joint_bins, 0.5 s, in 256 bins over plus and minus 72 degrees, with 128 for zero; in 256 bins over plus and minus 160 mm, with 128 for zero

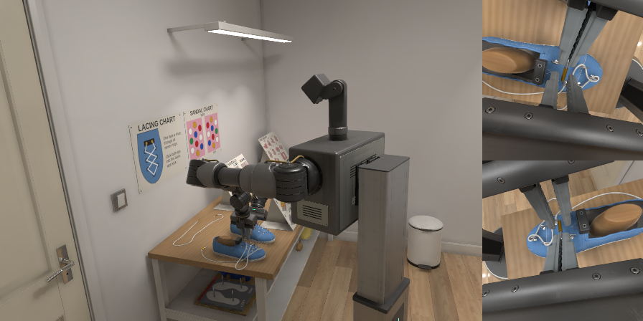R joints 76 22 -105 84 -37 16 45, 515 -13 107, -14 66 -74, 96 28 8, 2. L joints 89 9 -116 97 -51 -11 -78, 504 24 107, 13 -20 -97, -95 -29 -7, 14. Torso joints 846. Base. Camera -529 1066 852, 68 -69 -25, -72 -69 -7

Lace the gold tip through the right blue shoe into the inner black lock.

128 129 128 128 128 129 127 0 101 163 132 138 198 125 71 32 128 128 128 128
